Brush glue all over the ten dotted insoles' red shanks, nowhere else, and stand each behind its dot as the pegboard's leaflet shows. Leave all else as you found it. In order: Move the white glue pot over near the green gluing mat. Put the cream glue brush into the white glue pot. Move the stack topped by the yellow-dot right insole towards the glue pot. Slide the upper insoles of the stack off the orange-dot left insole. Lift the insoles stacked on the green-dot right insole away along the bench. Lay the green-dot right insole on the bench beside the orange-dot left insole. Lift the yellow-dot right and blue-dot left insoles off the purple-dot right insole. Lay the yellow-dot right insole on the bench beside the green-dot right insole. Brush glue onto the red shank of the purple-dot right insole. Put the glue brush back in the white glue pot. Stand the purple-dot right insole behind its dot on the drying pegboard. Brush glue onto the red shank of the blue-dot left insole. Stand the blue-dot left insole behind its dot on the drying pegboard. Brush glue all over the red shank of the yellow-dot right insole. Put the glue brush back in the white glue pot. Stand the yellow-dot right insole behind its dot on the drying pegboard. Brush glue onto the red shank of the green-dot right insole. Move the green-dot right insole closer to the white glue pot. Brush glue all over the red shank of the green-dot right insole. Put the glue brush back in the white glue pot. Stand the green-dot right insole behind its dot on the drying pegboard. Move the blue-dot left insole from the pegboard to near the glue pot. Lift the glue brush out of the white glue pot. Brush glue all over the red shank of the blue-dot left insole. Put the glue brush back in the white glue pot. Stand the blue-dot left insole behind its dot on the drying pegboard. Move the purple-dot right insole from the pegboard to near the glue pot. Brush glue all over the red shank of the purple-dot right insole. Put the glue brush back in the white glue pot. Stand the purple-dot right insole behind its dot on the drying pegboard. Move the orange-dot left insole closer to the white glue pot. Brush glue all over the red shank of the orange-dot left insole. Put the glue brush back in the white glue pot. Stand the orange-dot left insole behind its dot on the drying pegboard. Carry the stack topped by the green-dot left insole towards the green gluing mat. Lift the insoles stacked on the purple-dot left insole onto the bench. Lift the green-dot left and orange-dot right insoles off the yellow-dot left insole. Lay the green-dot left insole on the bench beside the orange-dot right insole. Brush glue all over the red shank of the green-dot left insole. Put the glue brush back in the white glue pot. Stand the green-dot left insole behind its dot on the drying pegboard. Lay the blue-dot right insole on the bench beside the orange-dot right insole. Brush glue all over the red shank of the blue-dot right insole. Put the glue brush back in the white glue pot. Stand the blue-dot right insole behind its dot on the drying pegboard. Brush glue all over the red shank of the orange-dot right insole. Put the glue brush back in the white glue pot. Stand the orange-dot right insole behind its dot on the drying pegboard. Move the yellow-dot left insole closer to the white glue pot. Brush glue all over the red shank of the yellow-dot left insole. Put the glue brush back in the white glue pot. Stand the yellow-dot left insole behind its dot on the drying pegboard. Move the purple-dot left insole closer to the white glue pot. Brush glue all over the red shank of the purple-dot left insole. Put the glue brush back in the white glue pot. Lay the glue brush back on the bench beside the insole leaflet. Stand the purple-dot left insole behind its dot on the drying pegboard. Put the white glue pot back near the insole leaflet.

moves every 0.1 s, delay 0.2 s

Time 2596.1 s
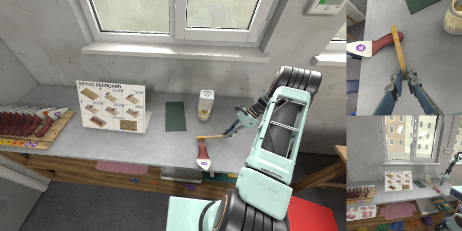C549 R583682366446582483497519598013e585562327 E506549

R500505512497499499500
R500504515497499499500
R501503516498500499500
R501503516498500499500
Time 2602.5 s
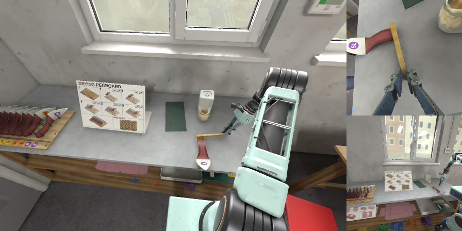C549 R584684371453586480497521598013e581565331 E506549

R487502500
R499502500499499499500
R511501500
R518501500
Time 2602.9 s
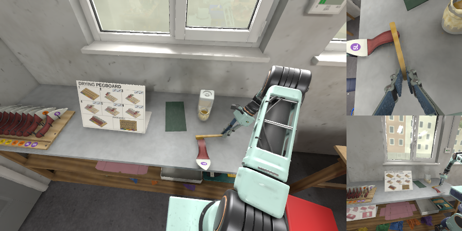C549 R582685370452585480497521598013e581564330 E506549

R521501500
R519500500501500499500
R503498500
R486496500
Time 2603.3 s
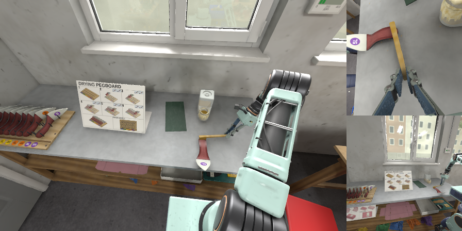C549 R588685370452585479497522598013e584567330 E506549

R477498500
R478500500
R488502500499500500500
R499502501
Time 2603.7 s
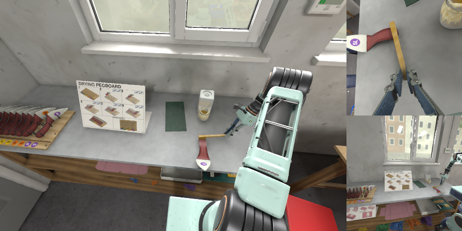C549 R585684370453586480497521598013e582564330 E506549

R510501500500500500500
R518500500
R522500500500500499500
R518501500500500499500
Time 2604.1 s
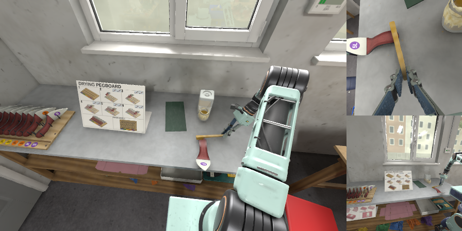C549 R584685370453586479497522598013e581564330 E506549

R503498500
R487496499
R477498500
R478501500
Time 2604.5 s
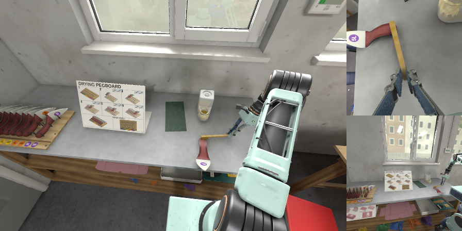C549 R590685370454586480497521598013e583566330 E506549

R487502500
R499502500500500500500
R510501500
R518500500
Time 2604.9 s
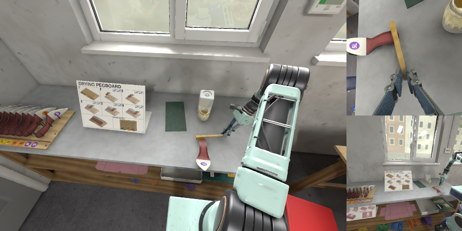C549 R582684370455587480497521598013e579563331 E506549

R521500500500500499500
R519500500
R503499500
R486497500
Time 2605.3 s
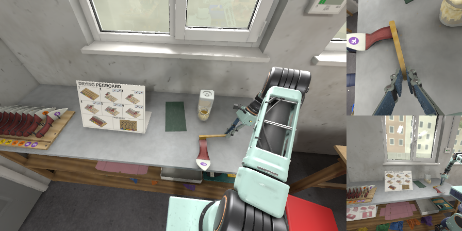C549 R588685370455587480497521598013e582565330 E506549

R478497500
R478500500
R488502500500499500500
R498503500
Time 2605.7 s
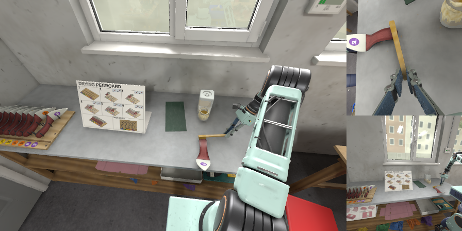C549 R586684370455587480497521598013e580563330 E506549

R510501500500500500500
R518501500500500499500
R522500500
R519500500500500499500
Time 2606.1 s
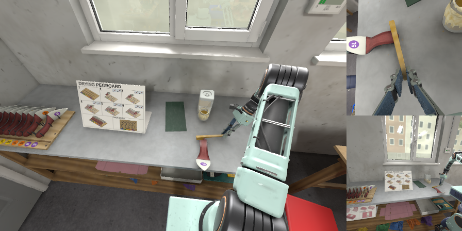C549 R584685370456587479497521598013e579563331 E506549

R503498500
R486497500
R477498500
R478500500
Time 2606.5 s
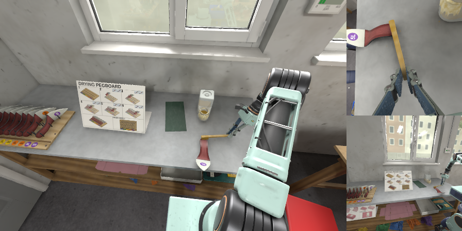C549 R590685370457588479497522598013e582565330 E506549

R488501500
R499502500500500500500
R510502500
R518501500500500499500
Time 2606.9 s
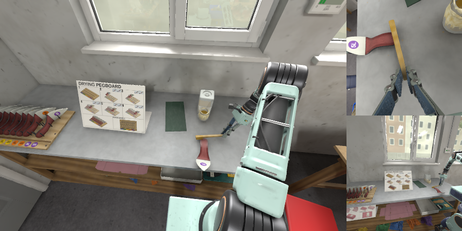C549 R582684370457588479497521598013e578561331 E506549

R522500500
R519500500
R503498500
R486497500
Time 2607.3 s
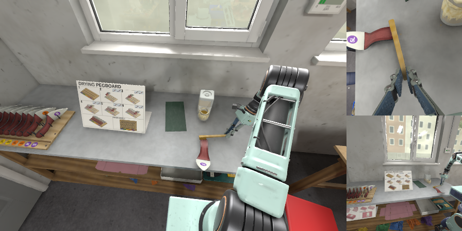C549 R588685370458588479497522598013e580564330 E506549

R477498500
R478500500
R488502500
R499502500500500499500
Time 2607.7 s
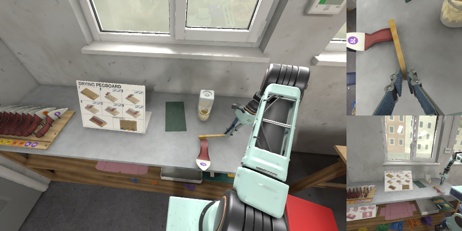C549 R585684370458589480497521598013e579562331 E506549

R510501500
R517500500
R522500500
R519500500500499499500
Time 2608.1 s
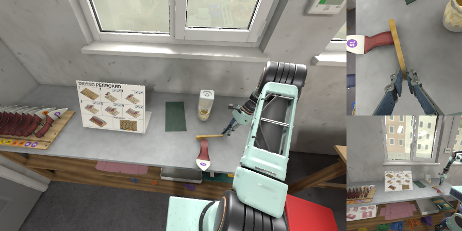C549 R584685370459589479497521598013e577561331 E506549

R503498500
R485497500500500500500
R477498500
R478500500
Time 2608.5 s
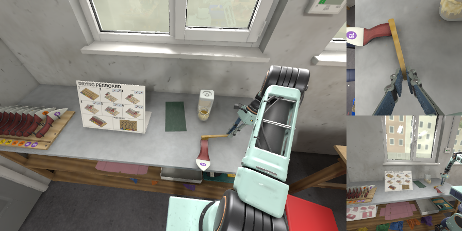C549 R590684370460589479497521598013e580563330 E506549

R488502500
R499502500500500499500
R511502500
R518500500
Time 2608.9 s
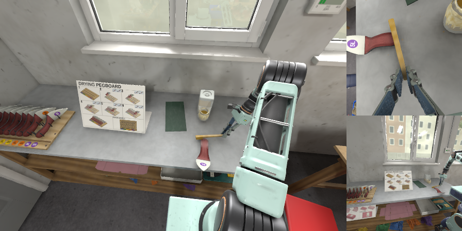C549 R582684370460589479497521598013e576560331 E506549

R521501502
R518500500500500499500
R506493484502500499500
R495485468506500499500
